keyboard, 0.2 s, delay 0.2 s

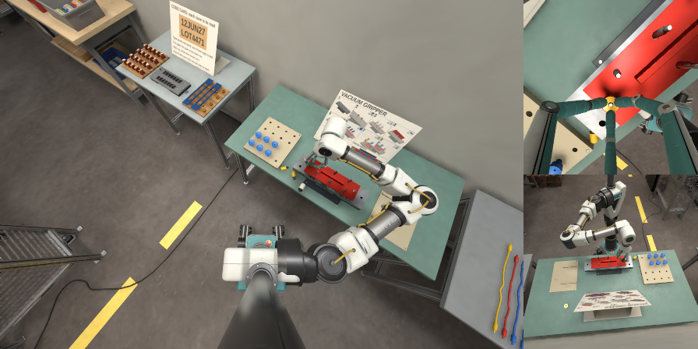R 264 836 382, -1 100 0, -33 0 -94, 12, tips 0 -13 199, 11 6 199, -11 6 199. Base. Camera 955, 0 93 36, 100 0 0

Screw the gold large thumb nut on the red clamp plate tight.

> f1 e23 middle 0 1 1
